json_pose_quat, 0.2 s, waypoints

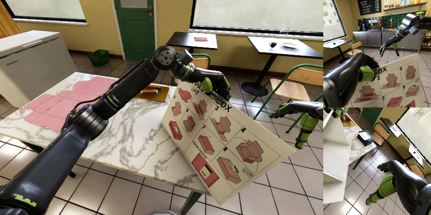R 363 -398 210, 0 0 -100, 100 0 0, 96, tips 15 -12 123, 21 106 124, 4 106 125, -13 107 122, -28 104 102. L 419 -184 272, -44 -43 -79, -39 88 -27, 0, tips 17 -53 121, 20 -69 125, 5 -60 125, -12 -56 120, -27 -61 108. Base. Camera 104 -2 547, 72 1 -69, 1 -100 0
{"right": {"position": [0.363, -0.398, 0.210], "rotation": [0.001, -0.707, -0.707, 0.000], "gripper": 0.096, "thumb": [0.015, -0.012, 0.123], "index": [0.021, 0.106, 0.124], "middle": [0.004, 0.106, 0.125], "ring": [-0.013, 0.107, 0.122], "little": [-0.028, 0.104, 0.102]}, "left": {"position": [0.419, -0.184, 0.272], "rotation": [0.266, 0.154, -0.933, 0.186], "gripper": 0.000, "thumb": [0.017, -0.053, 0.121], "index": [0.020, -0.069, 0.125], "middle": [0.005, -0.060, 0.125], "ring": [-0.012, -0.056, 0.120], "little": [-0.027, -0.061, 0.108]}, "base": [0.000, 0.000, 0.000]}

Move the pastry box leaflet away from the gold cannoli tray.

{"right": {"rotation": [0.000, -0.707, -0.707, 0.000]}, "left": {"position": [0.423, -0.199, 0.257], "rotation": [0.265, 0.155, -0.934, 0.181], "thumb": [0.013, -0.066, 0.114], "index": [0.020, -0.050, 0.119], "middle": [0.005, -0.048, 0.119], "ring": [-0.012, -0.055, 0.119]}}
